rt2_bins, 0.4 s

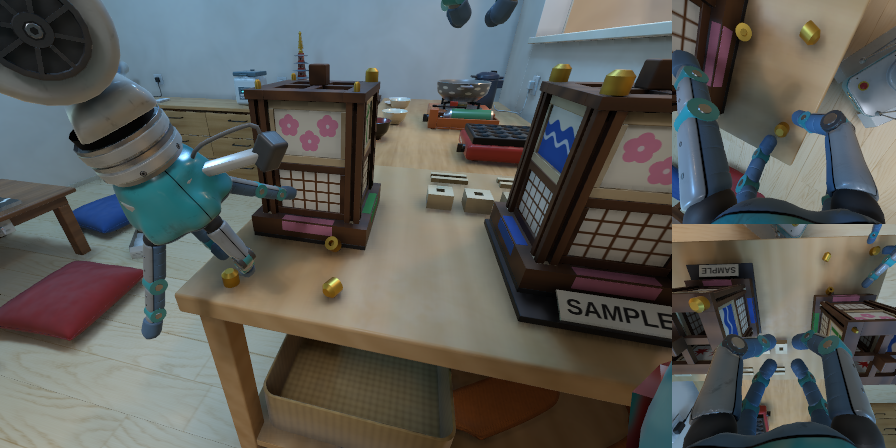R 308 -366 261, 0 0 -100, 98 -20 0, 27, tips 0 -20 123, 20 0 123, 0 20 123, -20 0 123. L 407 -143 43, 7 -38 -92, -99 -16 -1, 27, tips 0 20 123, 94 0 110, 0 -20 123, -92 0 112. Base. Head -41 30. Camera 146 -59 229, 66 -57 -50, -65 -76 0

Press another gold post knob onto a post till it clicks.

0 128 128 128 128 128 128 201 128 128 128 128 128 128 128 128 128 128 128 128 107 121 124 73 118 131 198 128 128 128 127 128 129 128 128 128 128 128 128 128 128 128 128 128
